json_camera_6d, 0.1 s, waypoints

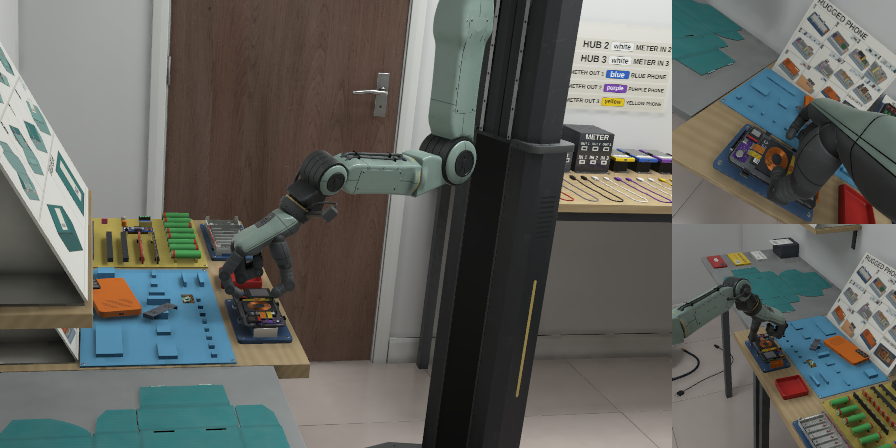R -148 134 1769, -5 98 21, -96 1 -28, 34, tips 21 19 134, 21 92 135, 8 54 76, -13 52 68. Camera 705, 9 -95 -29
{"arm": {"position": [-0.148, 0.134, 1.769], "rotation": [0.270, 0.215, -0.938, -0.961, 0.006, -0.276], "gripper": 0.034, "thumb": [0.021, 0.019, 0.134], "index": [0.021, 0.092, 0.135], "middle": [0.008, 0.054, 0.076], "ring": [-0.013, 0.052, 0.068]}}

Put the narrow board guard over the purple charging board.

{"arm": {"position": [-0.216, 0.114, 1.763], "rotation": [0.402, 0.291, -0.868, -0.912, 0.043, -0.408], "gripper": 0.036, "thumb": [0.020, 0.018, 0.137], "index": [0.021, 0.093, 0.137], "middle": [0.008, 0.053, 0.087], "ring": [-0.013, 0.050, 0.077]}}
